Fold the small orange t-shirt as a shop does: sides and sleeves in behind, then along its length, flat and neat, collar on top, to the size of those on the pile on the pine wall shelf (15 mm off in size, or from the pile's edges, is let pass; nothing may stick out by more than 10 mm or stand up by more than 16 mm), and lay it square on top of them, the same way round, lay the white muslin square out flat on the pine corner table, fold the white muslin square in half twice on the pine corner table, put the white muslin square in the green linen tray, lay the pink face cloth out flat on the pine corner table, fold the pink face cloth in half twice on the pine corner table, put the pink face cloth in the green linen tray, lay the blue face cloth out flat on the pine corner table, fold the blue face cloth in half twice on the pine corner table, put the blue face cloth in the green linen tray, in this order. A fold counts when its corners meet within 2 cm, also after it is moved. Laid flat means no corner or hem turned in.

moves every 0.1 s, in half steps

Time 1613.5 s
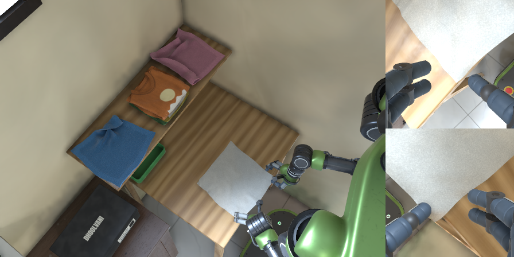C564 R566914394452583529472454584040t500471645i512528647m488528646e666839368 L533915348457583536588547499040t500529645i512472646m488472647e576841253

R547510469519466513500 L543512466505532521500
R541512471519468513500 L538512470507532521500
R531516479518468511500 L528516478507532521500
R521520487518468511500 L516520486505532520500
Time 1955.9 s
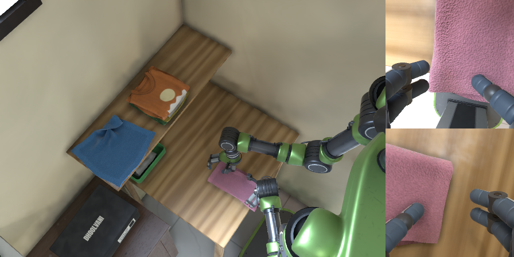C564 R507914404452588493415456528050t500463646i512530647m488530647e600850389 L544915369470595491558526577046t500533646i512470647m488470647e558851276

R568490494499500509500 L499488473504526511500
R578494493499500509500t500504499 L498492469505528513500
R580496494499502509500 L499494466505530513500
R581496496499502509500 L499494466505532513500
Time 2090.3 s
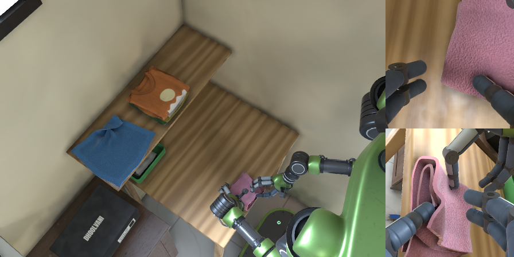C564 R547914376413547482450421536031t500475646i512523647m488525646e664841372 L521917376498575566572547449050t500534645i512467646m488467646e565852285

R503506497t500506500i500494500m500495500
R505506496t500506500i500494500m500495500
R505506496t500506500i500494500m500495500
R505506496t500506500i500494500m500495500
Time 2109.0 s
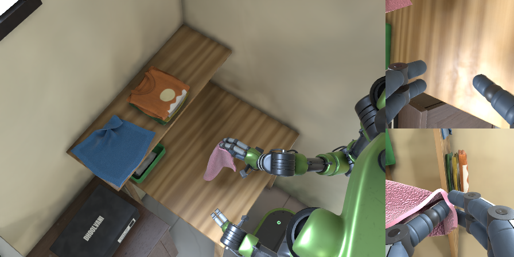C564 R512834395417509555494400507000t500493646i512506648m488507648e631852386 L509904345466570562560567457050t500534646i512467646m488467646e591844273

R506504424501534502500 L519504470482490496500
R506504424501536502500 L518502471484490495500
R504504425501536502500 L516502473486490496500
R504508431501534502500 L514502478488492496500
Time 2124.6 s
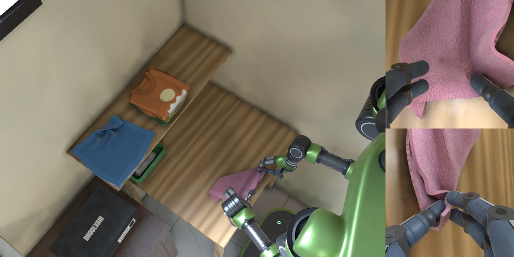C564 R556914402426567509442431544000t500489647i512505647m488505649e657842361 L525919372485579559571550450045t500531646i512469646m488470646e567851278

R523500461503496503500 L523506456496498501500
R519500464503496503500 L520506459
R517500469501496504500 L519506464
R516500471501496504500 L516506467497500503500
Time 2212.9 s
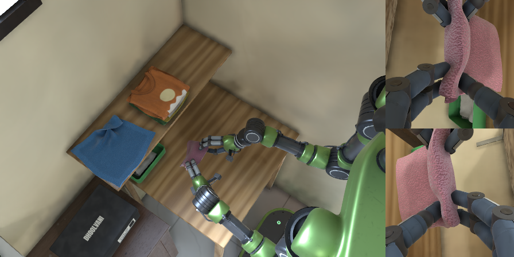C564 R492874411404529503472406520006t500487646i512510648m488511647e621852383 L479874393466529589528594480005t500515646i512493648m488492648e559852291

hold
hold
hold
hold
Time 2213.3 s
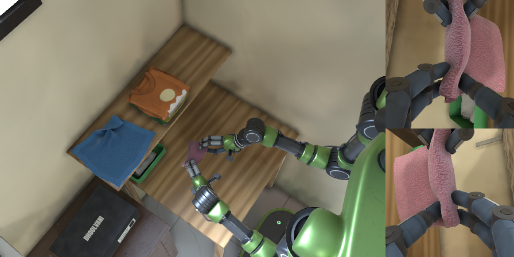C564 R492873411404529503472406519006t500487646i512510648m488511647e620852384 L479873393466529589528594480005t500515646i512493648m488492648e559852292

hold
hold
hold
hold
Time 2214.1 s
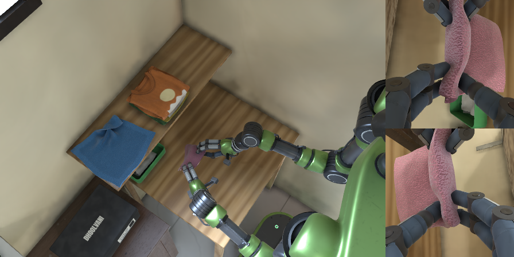C564 R488874405404529502472406520006t500487646i512510648m488511647e617852378 L475873387466529589527594480005t500515646i512493648m488492648e555852286

B497547501
B498542501
B499529500
B499512500
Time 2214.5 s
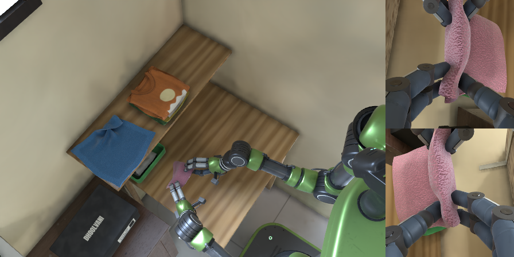C564 R477873388404530503471406519006t500487646i512510648m488511647e607852363 L464874369466528590528594481005t500515646i512493648m488492648e546852271

hold
hold
hold
hold
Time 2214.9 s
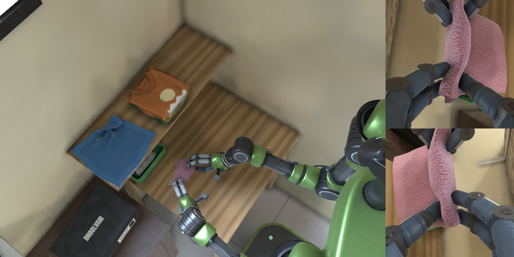C564 R479874392404529502472406520006t500487646i512510648m488511647e607852363 L467873373466529589528594480005t500515646i512493648m488492648e546852271

hold
hold
hold
hold
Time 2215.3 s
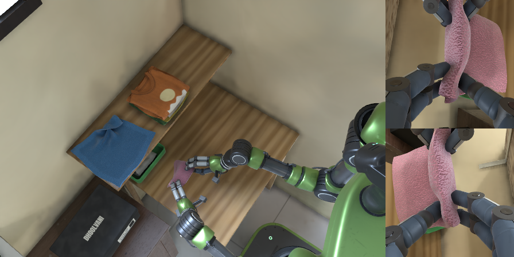C564 R478874390404529502472406519006t500487646i512510648m488511647e607852363 L466874371466529589528594481005t500515646i512493648m488492648e546852271

hold
hold
hold
hold
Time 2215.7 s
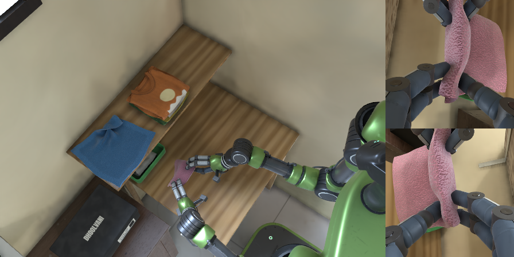C564 R478874390404529502472406519006t500487646i512510648m488511647e607852363 L466873372466529589528594480005t500515646i512493648m488492648e546852271

hold
hold
Re498506501 Le498506501
Re496512501 Le497512503
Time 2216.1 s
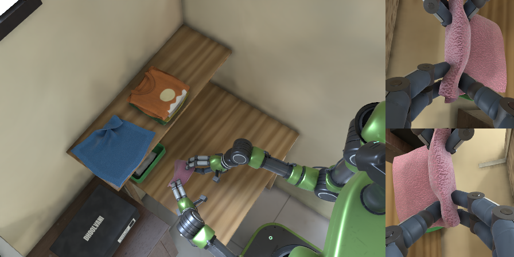C564 R478874390404529502472406519006t500487646i512510648m488511647e607852363 L466874372466529589528594480005t500515646i512493648m488492648e546852271

R502496499e496520501 L502496499e497520503
Re494526502 Le495526504
Re492530503 Le495532504
Re492536503 Le494536506
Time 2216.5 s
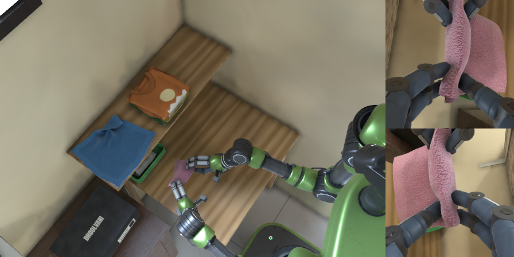C564 R478873390404529502472406519006t500487646i512510648m488511647e607856363 L466873372465529589528594480005t500515646i512493648m488492648e546856271

Re491540503 Le492542507
Re489546504 Le490546508
Re487550505 Le489550510
Re483554506 Le487554511
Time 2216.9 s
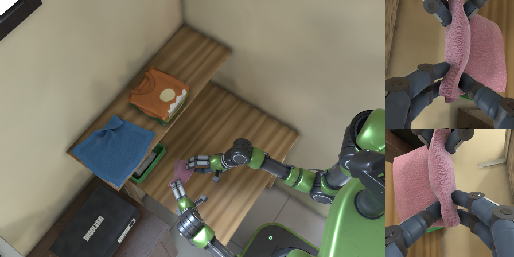C564 R478873390404529503472406519006t500487646i512510648m488511647e605863363 L466873372465529589528594480005t500515646i512493648m488492648e544863272

Re481556506 Le486556513
Re481556506 Le484558514
Re479556507 Le482558515
Re477556508 Le480558515
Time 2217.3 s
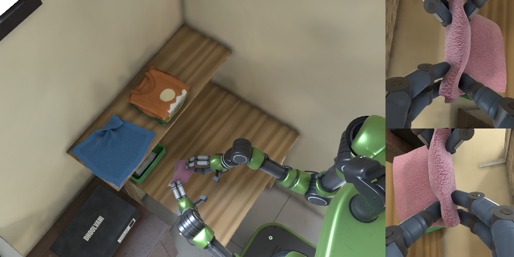C564 R478873390404529503472406519006t500487646i512510648m488511647e602871364 L466873372465529589528594480005t500515646i512493648m488492648e542872274

Re475556508 Le479558518
Re473556509 Le479558518
Re472556510 Le477556518
Re470554510 Le475556521
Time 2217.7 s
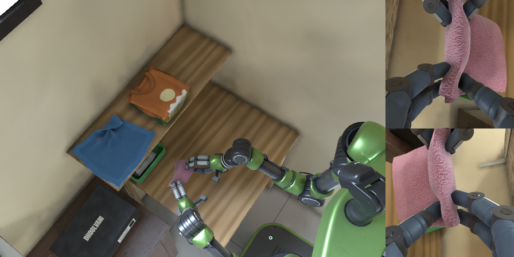C564 R478873390404529503472406519006t500487646i512510648m488511647e599880366 L466873372466529589528594480005t500515646i512493648m488492648e539881276

Re470554510 Le474554522
Re468552511 Le474554522
Re466552512 Le472552524
Re468548511 Le474548522
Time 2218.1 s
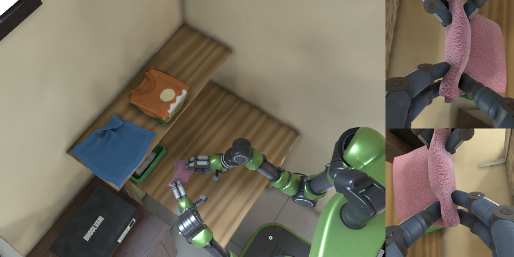C564 R478873390404529503472406519006t500487646i512510648m488511647e594889368 L466873372465529589528594480005t500515646i512493648m488492648e535889280

Re470542510 Le475542521
R502500499e475534508 L502500499e479536518
Re479528507 Le482528515
Re483522506 Le485522511
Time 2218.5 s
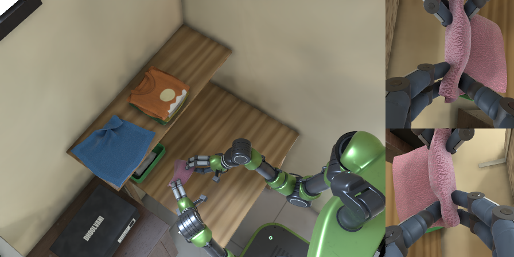C564 R478873390404529503472406519006t500487646i512510648m488511647e590895369 L466873372465529589528594480005t500515646i512493648m488492648e532895283

hold
hold
hold
hold
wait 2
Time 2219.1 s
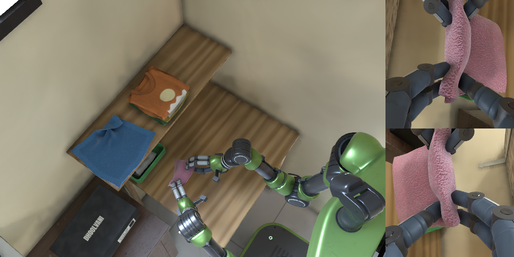C564 R478873390404529502472406519006t500487646i512510648m488511647e589896370 L466873372466529589528594480005t500515646i512493648m488492648e530897284

hold
R486502513504500505500 L485502511504500505500
R469506527508500510500 L467506526508500510500
R454508539509500514500 L452508538509500514500
R450510545511500515500 L447510543510500516500
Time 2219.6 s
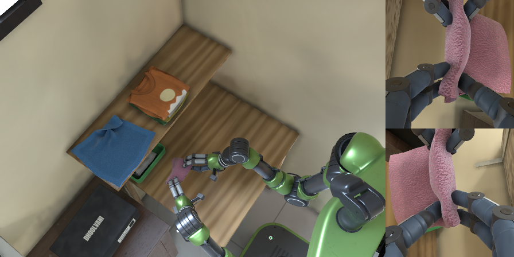C564 R474874393403525503476405517006t500487646i512510648m488511647e588896370 L462874375465525590524596483005t500515646i512493648m488492648e529897284

R448508545511500515500 L445508544510500516500
R448508545512502517500 L446508546511500515500
R448506545511502515500 L445508544511500515500
R446508546511502515500 L443510545511500515500
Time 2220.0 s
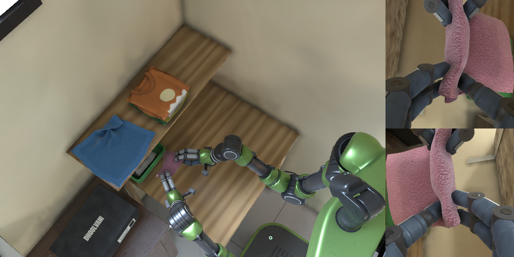C564 R466875401402517505484402511006t500487646i512510648m488511647e585895372 L453875382463517591517598489005t500515646i512493648m488491648e526896287

R442508547509500514500 L441510545510500516500
R440510546509500514500 L438510547509500514500
R438512547508500512500 L436510547508498512500
R436510547508500512500 L434510548508498512500
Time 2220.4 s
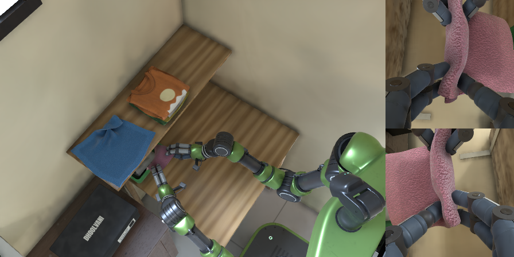C564 R457877407401510505490401507006t500487646i512510648m488511647e580893375 L444877389463510592510599493005t500515646i512493648m488491648e522894291

R435510550508500512500 L432510548508498512500
R433510550508500510500 L431510547508500512500
R432512548508500510500 L431512547506500511500
R432512548507502508500 L433512546505500509500
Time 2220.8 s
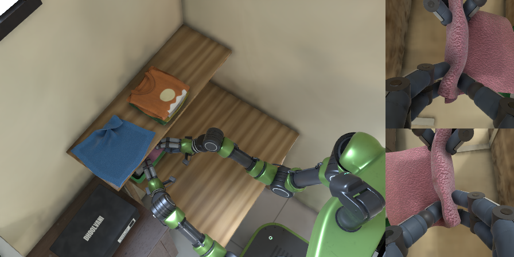C564 R445879416400503505497400503006t500487646i512510648m488511647e573890379 L432879398462503592503600498005t500514646i512492648m488491648e515891296

R434514548506502506500 L433514546504500507500
R435514550504502505500 L434516548
R434516548 L434516548
R434518548 L434518548
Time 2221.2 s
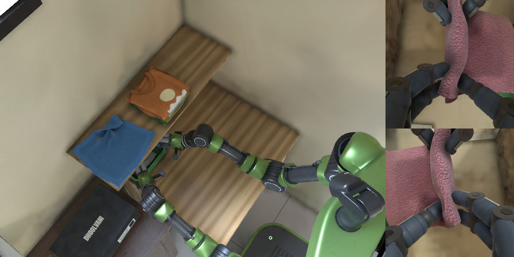C564 R435881423400500506500400500006t500487646i512510648m488511647e565886383 L423881404462500593501600500005t500514646i512492648m488491648e508886302

R438518547 L435518545
R441520543 L440518541
R448520539499500498500 L447518537
R456520532 L454520533497498499500
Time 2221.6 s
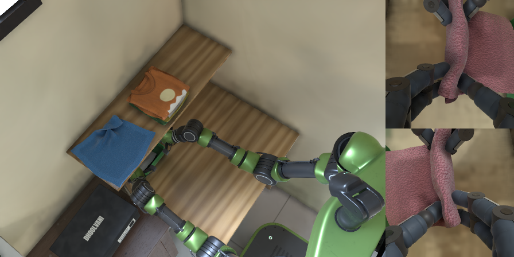C564 R424885431400500506500400500006t500487646i512510648m488511647e556879389 L411885413462500593500600500005t500514646i512492648m488491648e500880308

R463518527499500496500 L461520528
R468520524499500496500 L466520524497498497500
R470520523498500494500 L469520521497500497500
R472520522 L471520520497500497500
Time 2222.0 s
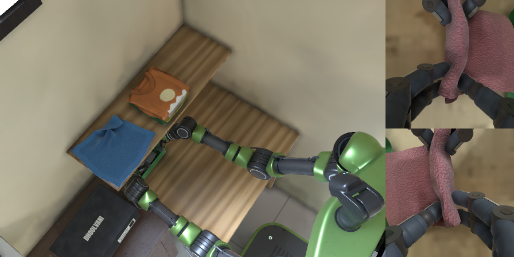C564 R418888435400502506498400501006t500487646i512510648m488511647e551873392 L405888417462502592502600499005t500514646i512492648m488491648e494874312

R472520522497500497500 L471520520497500497500
R474518522497500497500 L473518520497500497500
R482512515 L481512513
R490506508
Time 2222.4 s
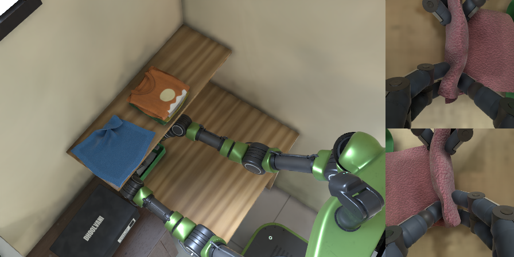C564 R413891439400504506497400503006t500487646i512510648m488511647e545867395 L400892420462504592504600498005t500514646i512492648m488491648e489868315

hold
hold
hold
hold
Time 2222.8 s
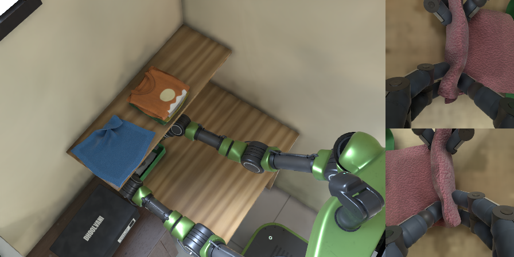C564 R413892439400504506496400503006t500487646i512510648m488511647e544866396 L400892421462504592504600497005t500514646i512492648m488491648e489867316

hold
L502498499
R504496499
R506494498
hold
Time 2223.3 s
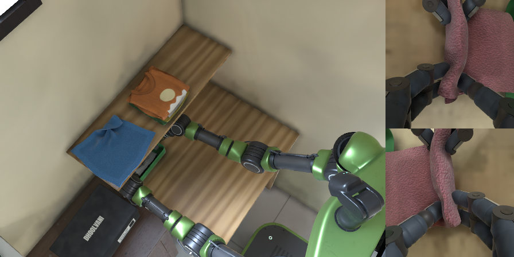C564 R413892439400504506496400503006t500487646i512510648m488511647e545866396 L400892421462504592504600497005t500514646i512492648m488491648e489867316

hold
hold
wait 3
R506508498 L503508497
R506518498 L505518496
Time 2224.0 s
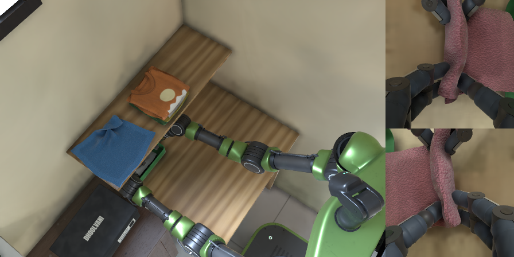C564 R413892439400504506496400503006t500487646i512510648m488511647e545866396 L400893421462504592504600497005t500514646i512492648m488491648e489867316

R509524495 L506524494
R511526494 L508526493
R514524491499500498500 L511524490499500498500
R517520488 L517522488
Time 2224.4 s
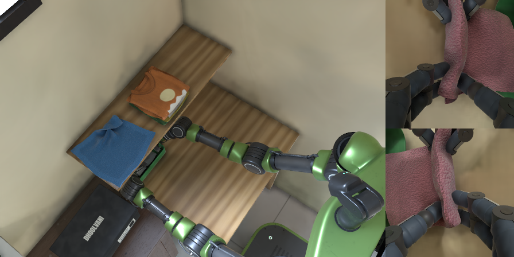C564 R414897438400505506496400503006t500487646i512510648m488511647e546867395 L401897420462504592504600497005t500514646i512492648m488491648e489868315

R521516487499500496500 L520518485497500497500
R523512486 L522514484
R525512485496500495500 L522510484497500497500
R523508486496500495500 L522510484496500495500
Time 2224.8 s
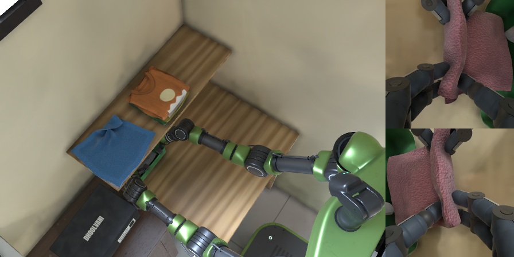C564 R417899436400507506494400505006t500487646i512510648m488511647e548870394 L404900418462506592506600496005t500514646i512492648m488491648e492871314

R521506487496500493500 L520504485496500493500
R521504487495500491500 L520502485493500492500
R519500487495500491500 L518502485493500492500
R521502487493500492500 L519502487493500492500
